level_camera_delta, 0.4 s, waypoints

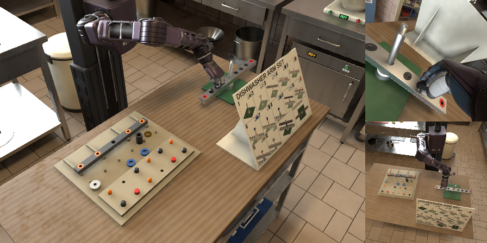R 163 838 1147, 7 100 2, 72 -4 -69, 10, tips 14 27 104, 20 50 106, 5 49 105, -9 36 47, -18 35 43. Base. Camera 913, 1 68 73, 100 -1 0

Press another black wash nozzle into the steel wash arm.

R501514501500500500490t502521492i498488495m499490495r500500500l501499501 B500500500
